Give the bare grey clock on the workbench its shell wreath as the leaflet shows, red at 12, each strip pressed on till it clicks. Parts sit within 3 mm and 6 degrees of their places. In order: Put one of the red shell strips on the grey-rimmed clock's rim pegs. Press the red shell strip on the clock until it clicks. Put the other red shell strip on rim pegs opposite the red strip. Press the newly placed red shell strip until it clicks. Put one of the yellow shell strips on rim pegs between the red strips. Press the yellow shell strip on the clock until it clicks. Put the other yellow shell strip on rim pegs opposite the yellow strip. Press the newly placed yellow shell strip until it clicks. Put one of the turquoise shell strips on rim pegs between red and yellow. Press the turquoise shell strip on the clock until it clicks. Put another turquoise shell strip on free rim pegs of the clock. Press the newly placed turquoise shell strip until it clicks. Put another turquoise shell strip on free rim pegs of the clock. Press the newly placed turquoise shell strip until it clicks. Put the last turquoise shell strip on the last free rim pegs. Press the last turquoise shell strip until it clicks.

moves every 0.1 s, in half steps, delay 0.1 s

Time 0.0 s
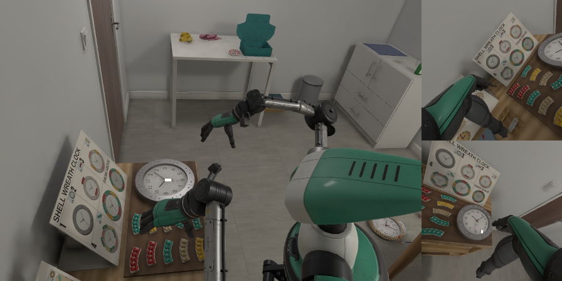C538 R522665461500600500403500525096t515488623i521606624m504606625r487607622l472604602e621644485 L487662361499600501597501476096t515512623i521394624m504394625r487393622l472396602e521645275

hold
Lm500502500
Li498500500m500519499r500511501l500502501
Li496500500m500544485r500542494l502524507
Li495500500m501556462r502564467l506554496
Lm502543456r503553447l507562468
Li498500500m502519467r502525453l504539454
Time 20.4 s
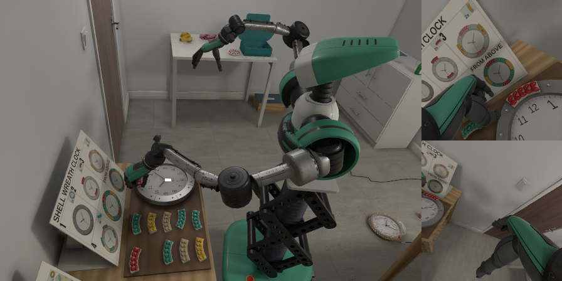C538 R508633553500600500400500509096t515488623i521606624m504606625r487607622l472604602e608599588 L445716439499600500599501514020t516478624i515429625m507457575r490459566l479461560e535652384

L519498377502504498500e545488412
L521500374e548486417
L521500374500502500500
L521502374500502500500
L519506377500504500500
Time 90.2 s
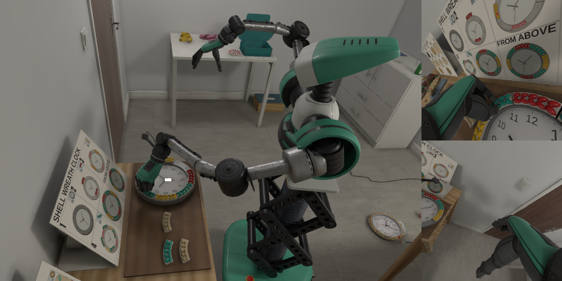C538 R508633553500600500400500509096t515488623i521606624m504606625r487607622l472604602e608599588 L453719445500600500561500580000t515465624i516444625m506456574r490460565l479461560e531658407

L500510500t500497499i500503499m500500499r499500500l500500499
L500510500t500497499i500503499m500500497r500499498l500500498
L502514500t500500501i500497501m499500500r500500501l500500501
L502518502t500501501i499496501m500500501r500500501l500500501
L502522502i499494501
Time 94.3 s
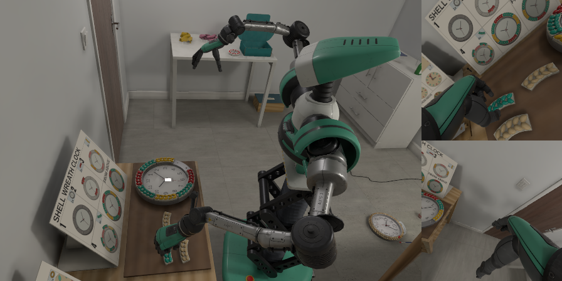C538 R508633553500600500400500509096t515488623i521606624m504606625r487607622l472604602e608599588 L482725384500600500600499509020t515478624i515429625m507456574r490460566l479461560e574644344

L499510504
L498510502
L498510500
L500510500
L500510500
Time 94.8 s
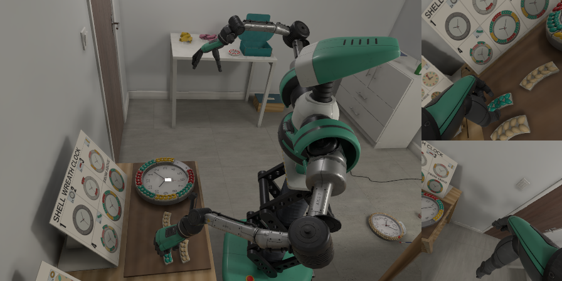C538 R508633553500600500400500509096t515488623i521606624m504606625r487607622l472604602e608599588 L482728385501600500600499509020t515478624i515429625m507456574r490460566l479461560e573645345

L500510500
L500512500
L502510500t500496500i500503500
L500506500t500491500i500509500
L500502500t500498500i500502500
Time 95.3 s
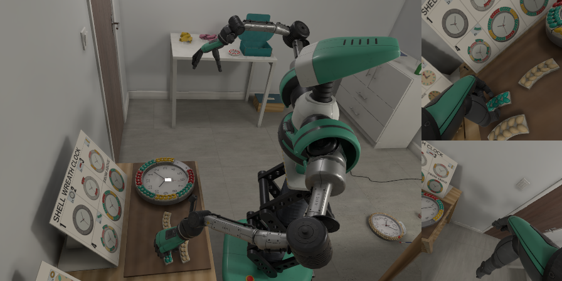C538 R508633553500600500400500509096t515488623i521606624m504606625r487607622l472604602e608599588 L482730385501600500600499509013t515473624i515433625m507456574r490460566l479461560e573646345

Lt501495499i501505499m500500498r500500498l500500498
Lt501496499i501504499m500500497r500500497
Lt501494499i501506499l501500497
L500498500t500495499i500505499m500500497r500500497
Lm500500497r500500497l501499498
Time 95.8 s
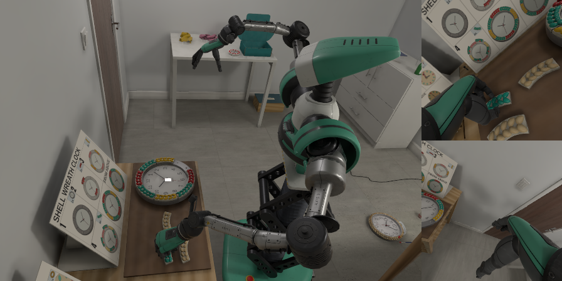C538 R508633553500600500400500509096t515488623i521606624m504606625r487607622l472604602e608599588 L482730385501600500600499509012t515472624i516434625m507456571r490460563l479461557e573646345

Lm500500497l500500498
L500496500m500500497r500499498l500500498
L500484500r500499498l500499498
L501470506500504500500
L501454520500512500500
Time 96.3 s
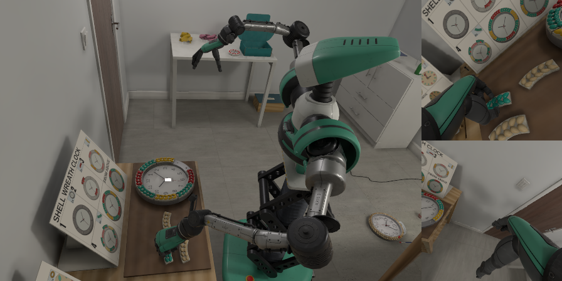C538 R507633553500600500400500509096t515488623i521606624m504606625r487607622l472604602e608599588 L482727385500600500600500508011t515472624i515434625m507456567r490459560l479460554e573645345

L503446540500524500500
L504442564500540500500
L505452586500554500500
L505472604500564500500e471500512
L506492614502570500500e456510522
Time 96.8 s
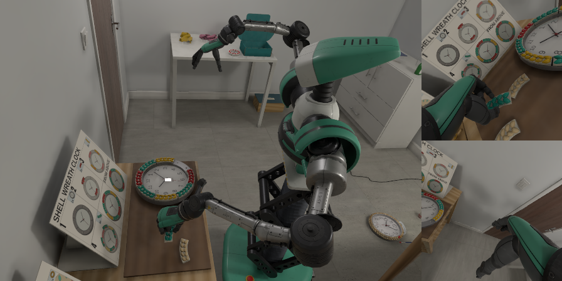C538 R508633553500600500400500509096t515488623i521606624m504606625r487607622l472604602e608599588 L483715403500600499596500471011t515472624i515434625m507456567r490459559l479459554e571643345

L504500616502574500500e447514529
L506502616502574500500
L506500616502574500500
L506500616502574500500
L506498616502574500500
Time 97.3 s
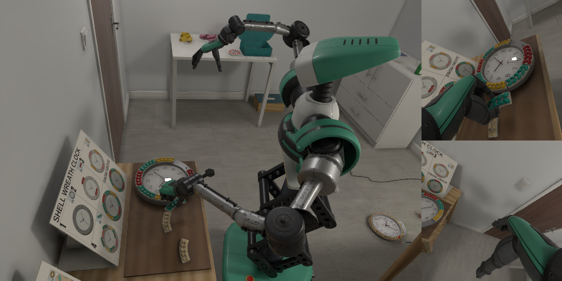C538 R508633553500600500400500509096t515488623i521606624m504606625r487607622l472604602e608599588 L484715433500600500558500419011t515472624i515434625m507456567r490459559l479459554e556648355

L506498616500572500500
L506498616500572500500
L506500616502574500500e432520597
L506498616502574500500
L504498616502572502500
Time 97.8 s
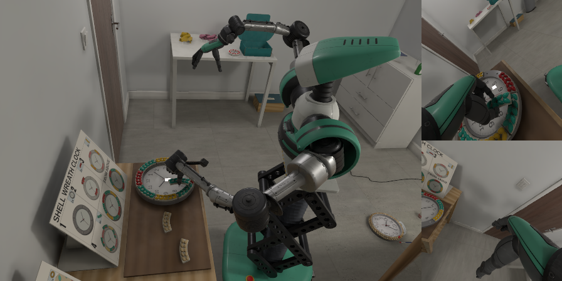C538 R507633553500600500400500509096t515488623i521606624m504606625r487607622l472604602e608599588 L486715463501600500497500400011t515472624i515434625m507456567r490459559l479459554e538654378

L504500616502572502500
L506502610500568502500
L505506592500558502500
L504510568500542500500
L503514540500524500500
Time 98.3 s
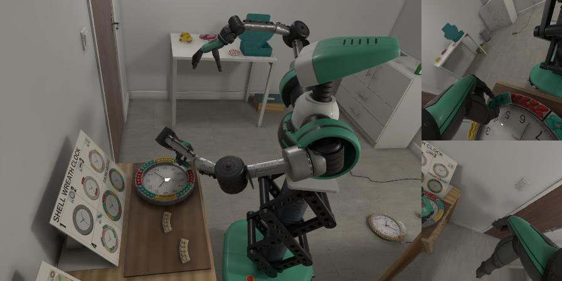C538 R507633553500600500400500509096t515488623i521606624m504606625r487607622l472604602e608599588 L487717488501600500446500416011t515472624i515434625m507456567r490459559l479459554e530656413

L502512520500512502500
L500508504
hold
hold
L500500500
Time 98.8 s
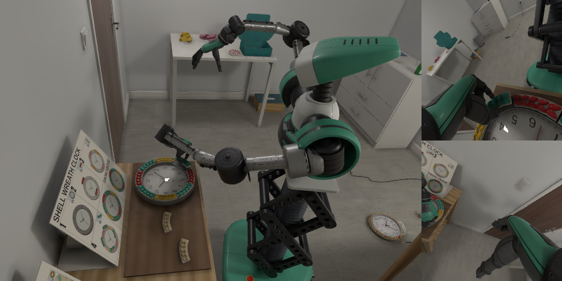C538 R507633553500600500400500509096t515488623i521606624m504606625r487607622l472604602e608599588 L488718491500600500441500419011t515472624i515434625m507456567r490459559l479459554e530656418

hold
hold
L500500500
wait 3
L498502500
L496506500
L496506500
L496504500
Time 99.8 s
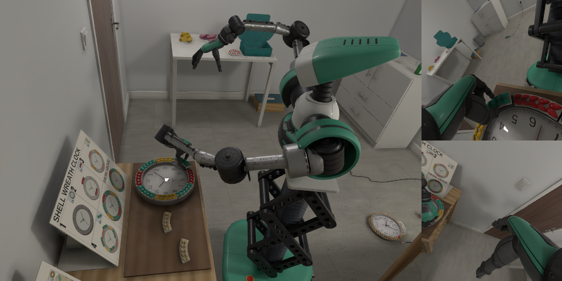C538 R507633553500600500400500509096t515488623i521606624m504606625r487607622l472604602e608599588 L487719491500600500441500419011t515472624i515434625m507456567r490459559l479459554e531657419

L498504500
L500508498
L502508498
L500508500
L500506500
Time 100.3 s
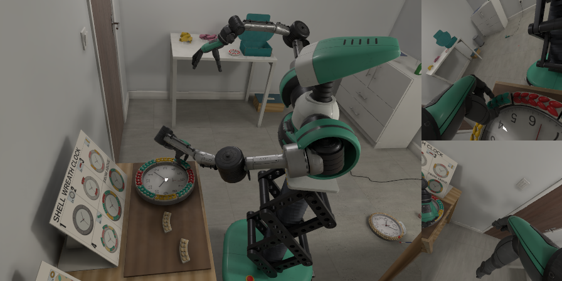C538 R507633553500600500400500509096t515488623i521606624m504606625r487607622l472604602e608599588 L487721491500600500441500419011t515472624i515434625m507456567r490459559l479459554e531657420

L500506502
L500504500
L500502500
L500502500
hold
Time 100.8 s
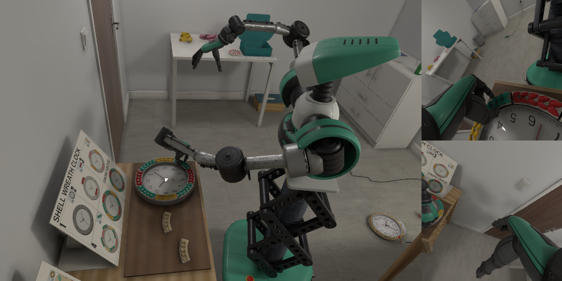C538 R508633553500600500400500509096t515488623i521606624m504606625r487607622l472604602e608599588 L487722491500600500441500419011t515472624i515434625m507456567r490459559l479459554e531658421

hold
hold
Lt500497500i500502500
L502500500t500499500i500501500
Lt500501500i500499500
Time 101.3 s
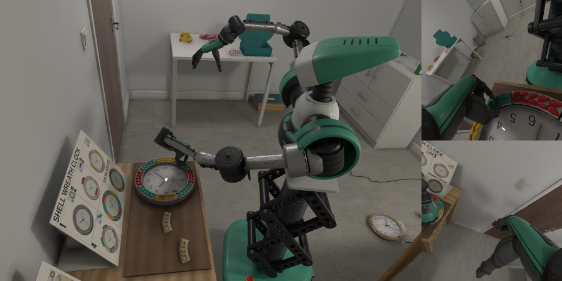C538 R507633553500600500400500509096t515488623i521606624m504606625r487607622l472604602e608599588 L487723491500600500441500419011t515472624i515436625m507456567r490459559l479459554e531658421

L500500500t500501500i500498500
L500498500
L500492500
L500488500t500499500i500501500
L500486500
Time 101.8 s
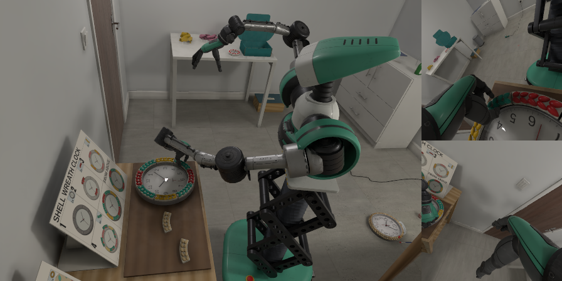C538 R507633553500600500400500509096t515488623i521606624m504606625r487607622l472604602e608599588 L487721491500600500441500419013t515473624i515434625m507456567r490459559l479459554e531657420

L500488500i500500501m499500508r500501507l500502506
L500488500t499494500i500505500e495490495
L500490498
L500492498t500495499i500505498m500500501r499500500l500499500
Lt500499500i500503500m501500500r499500500l501500500
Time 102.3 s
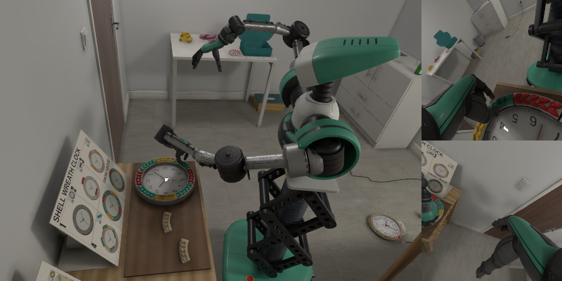C538 R508633553500600500400500509096t515488623i521606624m504606625r487607622l472604602e608599588 L487719491500600500441500419005t515468624i515438625m506456574r490460566l479461560e530656419

Lt500497501i500503501
Lt500498501i500501501r500500501l500500501
L500504500t500496500i500503500m499500500
L500506500t501496499i501505499r500499500l500500499
L500508500t500498500i500501500l501500500
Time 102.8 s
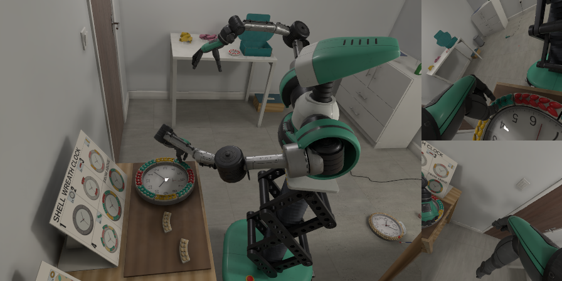C538 R508633553500600500400500509096t515488623i521606624m504606625r487607622l472604602e608599588 L487719491500600500441500419000t515464624i516442625m506456574r490460566l478461560e530656419

L500508500t500497499i500502499
L502510500t500501500i500499500
L502510500t500501500
L500514500i500498501
L500518498t500496499i500502499m500500499r500500499l500500499
